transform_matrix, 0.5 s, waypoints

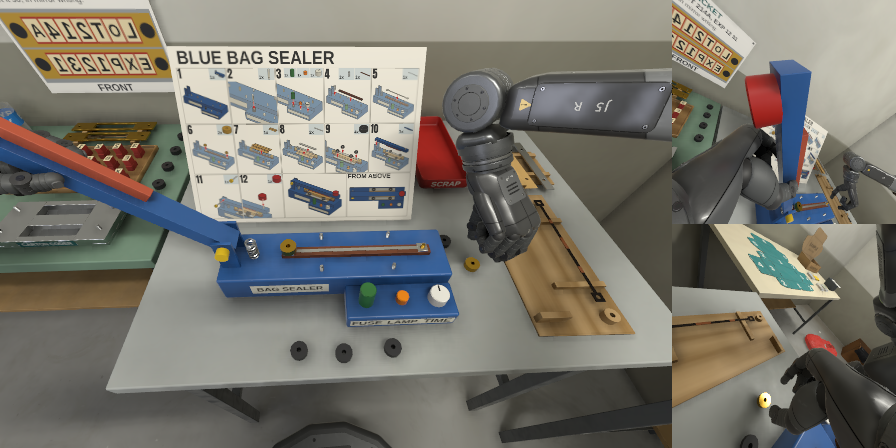R 418 -269 72, 1 1 -100, -89 -45 -1, 20, tips 15 23 124, 16 71 125, 6 44 74, -10 40 66, -22 39 59. L 432 269 242, -3 -99 -17, -100 3 0, 16, tips 15 -25 124, 15 -66 126, 6 -45 62, -10 -43 55, -22 -41 51. Base. Head -4 40. Camera 166 -5 445, 63 -5 -77, -7 -100 1
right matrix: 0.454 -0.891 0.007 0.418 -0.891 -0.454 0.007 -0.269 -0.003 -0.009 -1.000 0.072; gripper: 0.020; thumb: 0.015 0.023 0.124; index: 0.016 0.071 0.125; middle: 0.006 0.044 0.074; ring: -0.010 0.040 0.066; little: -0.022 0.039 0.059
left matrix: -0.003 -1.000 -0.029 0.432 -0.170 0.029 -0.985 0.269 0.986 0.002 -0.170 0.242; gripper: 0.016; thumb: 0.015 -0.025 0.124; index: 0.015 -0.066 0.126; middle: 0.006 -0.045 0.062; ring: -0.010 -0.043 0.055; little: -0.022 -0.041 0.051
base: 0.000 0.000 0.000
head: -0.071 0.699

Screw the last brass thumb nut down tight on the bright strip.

right matrix: 0.470 -0.883 0.008 0.417 -0.883 -0.470 0.001 -0.268 0.003 -0.008 -1.000 0.017; gripper: 0.019; index: 0.015 0.071 0.125; ring: -0.010 0.041 0.066; little: -0.021 0.039 0.059
left matrix: -0.003 -1.000 -0.030 0.432 -0.170 0.030 -0.985 0.269 0.986 0.002 -0.170 0.243; gripper: 0.001; thumb: 0.018 -0.040 0.120; index: 0.017 -0.051 0.122; little: -0.021 -0.041 0.051
